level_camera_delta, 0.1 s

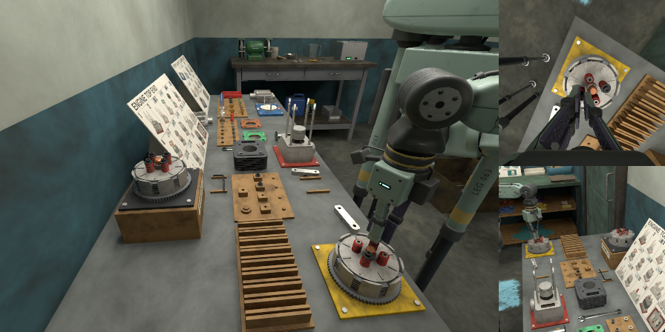R 240 326 316, 0 100 -1, -83 0 -55, 5. Base. Camera 431, 0 51 86, 100 -1 0

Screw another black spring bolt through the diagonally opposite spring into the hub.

R500499501501556499495 B500500500
